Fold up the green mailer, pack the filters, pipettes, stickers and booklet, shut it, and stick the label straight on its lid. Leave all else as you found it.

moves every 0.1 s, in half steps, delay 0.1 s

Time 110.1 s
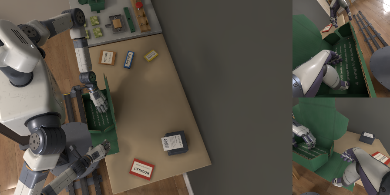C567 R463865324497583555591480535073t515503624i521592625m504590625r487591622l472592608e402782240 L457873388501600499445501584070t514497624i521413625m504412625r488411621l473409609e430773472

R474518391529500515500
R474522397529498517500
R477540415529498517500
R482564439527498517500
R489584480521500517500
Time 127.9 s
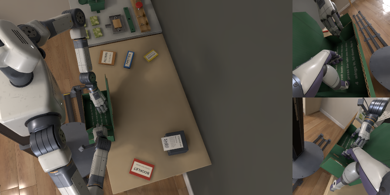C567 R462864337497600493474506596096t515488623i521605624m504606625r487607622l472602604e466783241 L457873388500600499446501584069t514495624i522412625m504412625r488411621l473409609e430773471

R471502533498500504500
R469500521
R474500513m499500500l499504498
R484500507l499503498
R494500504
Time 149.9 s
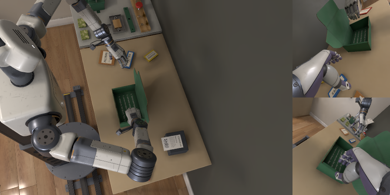C567 R506848360497600509471491595032t515524624i521570625m504571625r488571621l473572610e517740281 L485845452507600495422509562084t515503625i521404626m504404625r488403621l473405607e419734488

Re500502494 Le490506504
Re502502496 Le488508504
Re502500498 Le486508505
Re502500498 Le482512505
Re500500498 Le478516505
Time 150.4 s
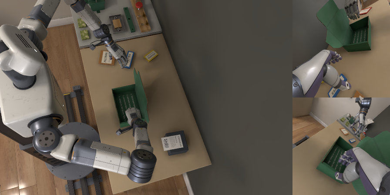C567 R506848360497600509471491595032t515524624i521570625m504571625r488571621l473572610e517741280 L485845452507600495422508562084t515503625i521404626m504404625r488403621l473405607e417736488

Re500502498 Le476520505
Re500500498 Le478518503
Re498502498 Le478520503
Re498502498 Le478520503
Re498502498 Le480520501
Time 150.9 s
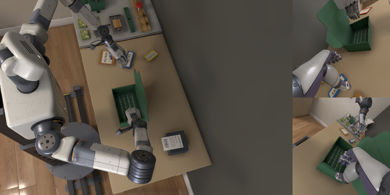C567 R506848360498600509471491595032t515524624i521570625m504571625r488571621l473572610e517741280 L485846452507600495422509562084t515503625i521404626m504404625r488403621l473405607e411741490

R500500500e498502500 Le484516501
Re498502500 L498502500e488514502
Re498502500 Le490510502
R500502502 L500502500
hold
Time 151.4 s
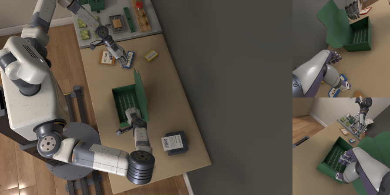C567 R506848360497600509471491595032t515524624i521570625m504571625r488571621l473572610e516742279 L485845452507600495422509562084t515503625i521404626m504404625r488403621l473405607e407745490

hold
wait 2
Lt500502500i500497499m500499500
Lt500512498i500486495m500492498r500496499l499497499
Lt499522492i500480491m500483493r500487496l499491496
Lt501528485i500473485m500474488r500475489l498482489
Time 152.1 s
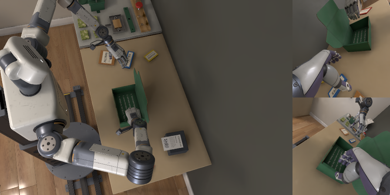C567 R506848360497600509471491595032t515524624i521570625m504571625r488571621l473572610e516742279 L485846452507600495422509562096t515510623i521395623m504399624r488401621l473403606e407745490

Lt502522485i500482489m500475486r500473486l497477482
Lt499512490i500487490l497479481
Lt499505495i500495495m500492494r500490493
Lt499502497
R500500498 Lt500499500i500502502m500503502r500502502l501501501
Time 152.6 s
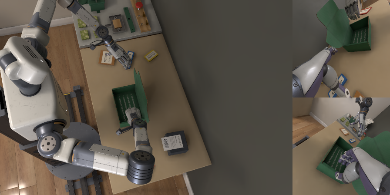C567 R506849360497600509471491595032t515524624i521570625m504571625r488571621l473572610e516742279 L485846452507600495422509562096t515536608i521371607m504370609r488371606l470377586e407745490

R505498482500510500500 L494506510500510500500t500491508i500511510m500512510r500511510l502510510
R511498462500522500500 L485512521500524500500t500488510m500512510r500512510l502510510e472536505
R514496450500528500500e480500437 L479514527502530500500t500488508i500511508m500511508r500508506l501505505e468544505
R510496458500522500500e482504447 L483510523502524500500r500505503l500501501e480532503
R507498472500514500500e485506459 L489506516500516500500i500505502m500502500e492518500
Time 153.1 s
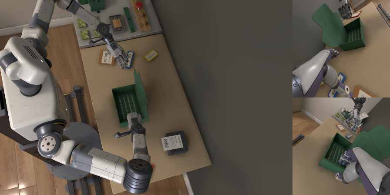C567 R508848353499600509486491599032t515524624i521570625m504571625r488571621l473572610e514742271 L482848456506600494432508573096t515524617i521383618m504383619r488382615l472387596e403751491

R505500480500512500500e489508472 L494508512500512500500t500505497i500501501m500501500e496512502
R507500482500512500500e489504474 L494508512500512500500t500502499e496512498
R505498482500510500500e489504474 L494506512500512500500t500499501m500500501e498510500
R503498480498510502500e487508472 L492506512502512500500t500496502i500501500m500499500e500510498
R505498480500512500500e493504484 L492506510502512500500t500490503i500507502m500503501e500510500
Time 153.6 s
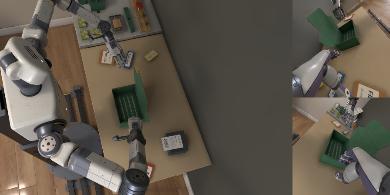C567 R510848347500600509496491599032t515524624i521570625m504571625r488571621l473572610e510743263 L480849459505600494442508581096t515523617i521385619m504385620r488384616l472387596e401755491

R505498478500514500500e468542437 L489508514502516502500t500501500i500500499m501500500
R507498474500518500500e442582402 L487510520502520502500t500502499i500498499m500499500e506502498
R513498462500524498500e426594393 L485510519502522500500m500499500e508510500
R514498456500522498500e421584413 L485510517500522500500
R509496466500518500500e430570435 L487510518500520502500
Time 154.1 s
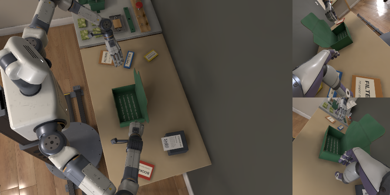C567 R511847340501600509511491599032t515524624i521570625m504571625r488571621l473572610e499756245 L476852463504600495456506589096t515521618i521385619m504385620r488384616l472387596e402757491

R509496472500516500500e440554454 L489508518502518502500t501500500
R509498478500514500500e447546464 L491510516502516500500
R509498476500514500500e449544470 L491510516500516500500
R507496476500514500500e449544474 L489508514500516500500
R507496474500514498500e451538478 L489506514502516500500t499500500
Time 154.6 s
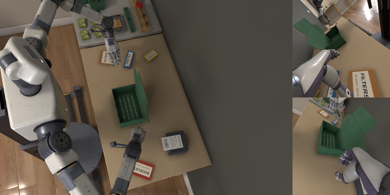C567 R513846333502600508525491596032t515524624i521570625m504571625r488571621l473572610e483771233 L474854468503600495471506595096t516521618i521385618m504385620r488384616l472387596e404758490

R509498474500514498500e449540480 L489508514502516500500
R509498474500514500500e447544484 L489510516502516502500
R507498474500516500500e442546486 L489508518502518502500
R509498472500516500500e444542490 L489508518502518502500
R509498472500516500500e448540494 L487510518500520500500
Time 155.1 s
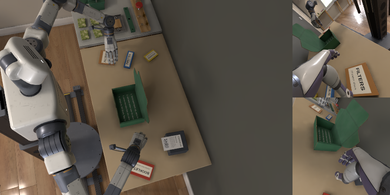C567 R515846326503600508538491592032t515524624i521570625m504571625r488571621l473572610e470782229 L471856472501600496486504599096t515521618i521385618m504385620r488384616l472387596e407760490

R507498480e466524497 L483514525502528500500
Re486508497 L479518533502534500500
L485514523502526502500
hold
hold
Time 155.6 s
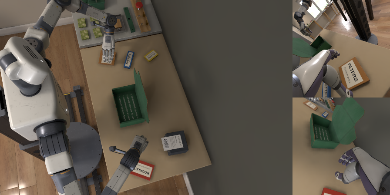C567 R516845322504600508543491590032t515524624i521570625m504571625r488571621l473572610e462787228 L467860478500600497508503600096t515521618i521385618m504385620r488384616l472387596e412762489

R498500500
hold
R500500500500502500500 L498514500
L498542498
L496560498
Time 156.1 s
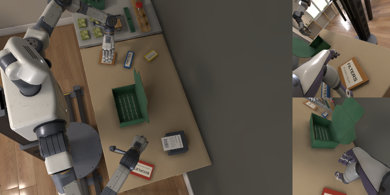C567 R516845322504600508543491590032t515524624i521570625m504571625r488571621l473572610e462787228 L467861478500600497508503600096t515521618i521385618m504385620r488384616l472387596e412762489

L498556498
L498546500
L500536500
L500526500
hold
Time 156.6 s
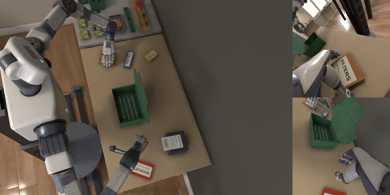C567 R516845322504600508543491590032t515524624i521570625m504571625r488571621l473572610e462787228 L466874477500600497508503600096t515521618i521385618m504385620r488384616l472387596e417770486

hold
hold
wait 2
Lt500495503i500504503m500506503r500506504l500506504
Lt500489506i500510506m500512505r500512505l500510507
Li500511506m500512504r500513504l500510506
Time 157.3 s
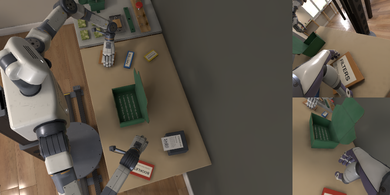C567 R516845322504600508543491590032t515524624i521570625m504571625r488571621l473572610e462787228 L466875477500600497508503600096t515517620i521389621m504391623r488390620l472393600e418771486

Lt500490504i500511504m500509502r500510502l500505503
Lt500499500i500505502m500504501r500502501
Lt500496502i500499500m500502501r500502501l500503502
Lt500490503i500501500m500502501l500503502
Lt500489504r500501500
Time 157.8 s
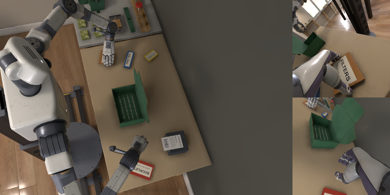C567 R516845322504600508543491590032t515524624i521570625m504571625r488571621l473572610e462787228 L466874477500600497508503600096t515514622i521395624m504396625r488397622l472400604e418771486

Lt500489503i500503501m500504500
hold
Lm500503500
R500500502
hold
hold
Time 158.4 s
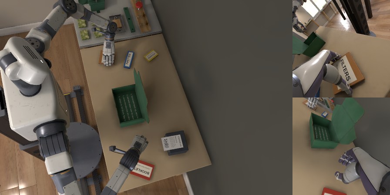C567 R516845322504600508543491590032t515524624i521570625m504571625r488571621l473572610e462787228 L466874477500600498508502600096t515514622i521396625m504397625r488397621l472401605e418771486

hold
hold
L500500500
L500478500
L500450500
L498422500
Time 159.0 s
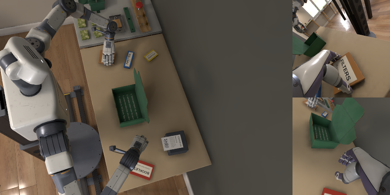C567 R516845323504600508543491590032t515524624i521570625m504571625r488571621l473572610e462787228 L466870477500600497508503600096t515513623i521396625m504397625r488396621l472401605e416768487

L498410500
L498438500
L500478500
hold
hold
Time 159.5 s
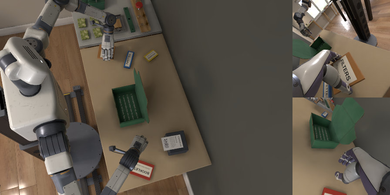C567 R516845322504600508543491590032t515524624i521570625m504571625r488571621l473572610e462787228 L466857477500600497508503600096t515513623i521396625m504397625r488396621l472401605e410761489

hold
L511474474500498500500
L522452445500496500500
L535458419500492500500e502476502
L541482405500488500500e524484497
